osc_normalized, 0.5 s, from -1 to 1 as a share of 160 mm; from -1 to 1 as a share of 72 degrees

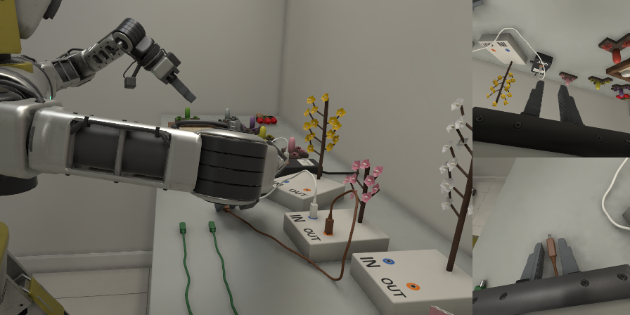R 458 17 16, -11 70 -71, 99 15 0, 25. L 433 250 228, 71 -3 -71, 4 100 0, 25. Base. Camera 152 -779 385, 36 89 -29, 93 -37 4

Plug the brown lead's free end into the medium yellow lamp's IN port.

[-0.001, 0.002, -0.009, 0.000, 0.000, 0.000, 1.00, 0.000, 0.000, 0.000, 0.000, 0.000, 0.000, 0.55, 0.000, 0.000, 0.000]
